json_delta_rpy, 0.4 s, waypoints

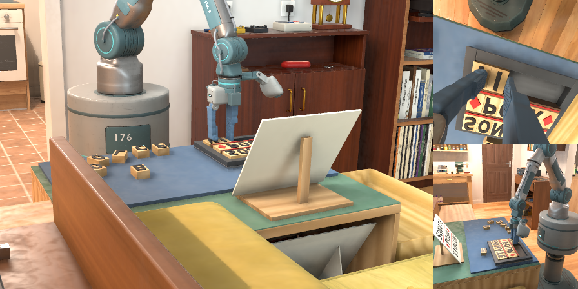R 425 241 49, 0 0 -100, -13 99 0, 37. Base. Camera 2029 -358 515, -91 32 -28, 33 94 2

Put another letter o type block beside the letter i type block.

{"arm": {"position": {"x": 7.7, "y": -21.5, "z": 27.4}, "rotation": {"roll": -0.1, "pitch": 0.0, "yaw": 1.3}}, "base": {"forward": 0.0, "left": 0.1, "turn_left": 0.0}}
